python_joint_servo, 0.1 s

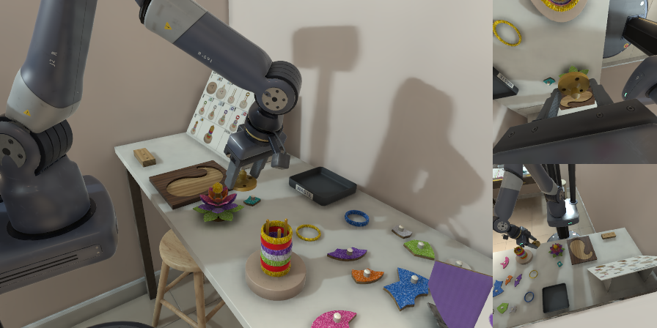R joints 34 36 87 18 75 38, 422 -166 965, -7 41 -91, -99 -17 0, 57. Torso joints 512. Base. Camera 127 -690 1286, 45 78 -44, 86 -50 0
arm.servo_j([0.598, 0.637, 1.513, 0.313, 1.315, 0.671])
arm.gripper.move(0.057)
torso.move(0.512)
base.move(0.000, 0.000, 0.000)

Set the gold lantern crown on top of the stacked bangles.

arm.servo_j([0.693, 0.696, 1.399, 0.290, 1.377, 0.645])
arm.gripper.move(0.047)
